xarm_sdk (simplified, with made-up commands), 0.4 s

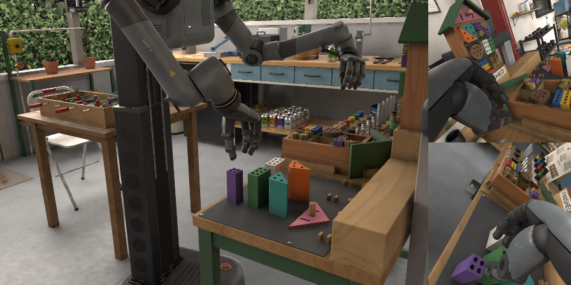R 389 -353 133, 1 1 -100, 35 93 1, 36, tips 17 20 124, 26 73 125, 6 73 125, -13 40 67. L 569 204 210, -7 -53 -85, -52 74 -42, 10, tips 17 -34 123, 25 -60 124, 6 -60 125, -14 -60 121. Base. Camera 702 -1224 441, -38 88 -29, 92 39 -3
right.set_servo_cartesian([388.6, -353.2, 133.0, 179.3, 0.2, 159.2])
right.set_gripper_position(318)
right.move_thumb(16.9, 20.4, 124.0)
right.move_index(25.9, 72.9, 125.0)
right.move_middle(5.6, 72.7, 125.1)
right.move_ring(-13.1, 40.3, 66.7)
left.set_servo_cartesian([569.4, 203.9, 210.5, -153.6, -19.3, -154.0])
left.set_gripper_position(87)
left.move_thumb(16.5, -33.5, 123.4)
left.move_index(24.7, -60.0, 124.4)
left.move_middle(5.6, -59.6, 124.6)
left.move_ring(-13.8, -60.3, 121.3)
base.move(0.0, 0.0, 0.0)

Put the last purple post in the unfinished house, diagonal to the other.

right.set_servo_cartesian([377.0, -366.3, 109.6, 179.7, -0.3, 160.4])
right.set_gripper_position(321)
right.move_thumb(17.0, 20.3, 124.0)
right.move_index(25.4, 73.0, 124.9)
right.move_middle(5.6, 72.8, 125.0)
right.move_ring(-13.2, 40.0, 66.1)
left.set_servo_cartesian([569.9, 204.4, 210.9, -153.6, -19.3, -154.0])
left.set_gripper_position(85)
left.move_thumb(16.4, -33.6, 123.8)
left.move_index(24.5, -59.6, 125.3)
left.move_middle(5.6, -60.4, 125.0)
left.move_ring(-14.2, -60.2, 121.3)
